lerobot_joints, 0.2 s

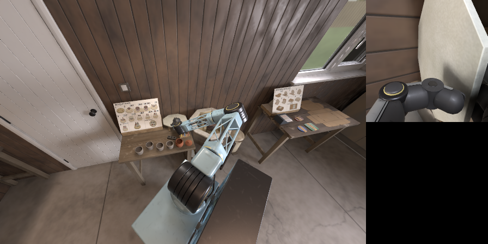R joints 92 86 53 114 2 -54 113, 609 -533 106, 65 -55 -52, -40 33 -85, 5, tips 0 27 126, 30 55 178, 0 55 178, -30 55 177. Torso joints 679. Base. Head -52 46. Camera -11 139 1032, 42 -55 -72, -79 -61 0
{"j1.pos": 92.2, "j2.pos": 86.4, "j3.pos": 52.7, "j4.pos": 114.4, "j5.pos": 2.2, "j6.pos": -53.6, "j7.pos": 112.9, "grip.pos": 3, "thumb_x.pos": 0.0, "thumb_y.pos": 26.6, "thumb_z.pos": 125.9, "index_x.pos": 30.3, "index_y.pos": 55.0, "index_z.pos": 177.7, "middle_x.pos": 0.0, "middle_y.pos": 55.0, "middle_z.pos": 177.7, "ring_x.pos": -30.3, "ring_y.pos": 55.5, "ring_z.pos": 177.1, "t1.pos": 679.0, "forward.pos": 0.0, "left.pos": 0.0, "turn_left.pos": 0.0, "pan.pos": -52.3, "tilt.pos": 46.0}

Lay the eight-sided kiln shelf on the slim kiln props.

{"j1.pos": 93.9, "j2.pos": 89.7, "j3.pos": 52.8, "j4.pos": 114.7, "j5.pos": -6.6, "j6.pos": -57.2, "j7.pos": 114.5, "grip.pos": 1, "thumb_x.pos": 0.0, "thumb_y.pos": 26.6, "thumb_z.pos": 126.9, "index_x.pos": 30.3, "index_y.pos": 50.7, "index_z.pos": 177.8, "middle_x.pos": 0.0, "middle_y.pos": 50.8, "middle_z.pos": 177.9, "ring_x.pos": -30.3, "ring_y.pos": 52.5, "ring_z.pos": 177.2, "t1.pos": 679.1, "forward.pos": -0.1, "left.pos": 0.0, "turn_left.pos": 0.0, "pan.pos": -52.3, "tilt.pos": 46.0}
